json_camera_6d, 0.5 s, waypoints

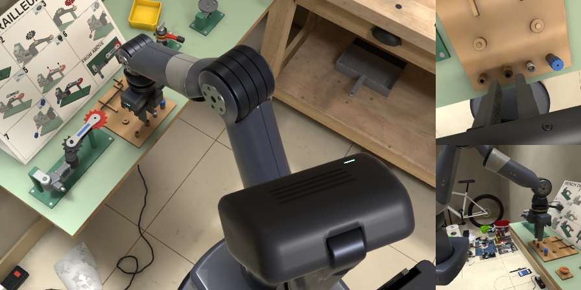R -175 -79 1272, -5 49 87, 56 -71 43, 19. Base. Camera 1147, 6 -49 -87
{"arm": {"position": [-0.175, -0.079, 1.272], "rotation": [-0.829, -0.508, 0.232, 0.556, -0.710, 0.432], "gripper": 0.019}, "base": [0.000, 0.000, 0.000]}

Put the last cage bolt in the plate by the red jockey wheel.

{"arm": {"position": [-0.178, -0.067, 1.295], "rotation": [-0.829, -0.508, 0.232, 0.556, -0.708, 0.436], "gripper": 0.019}, "base": [0.000, 0.000, 0.000]}
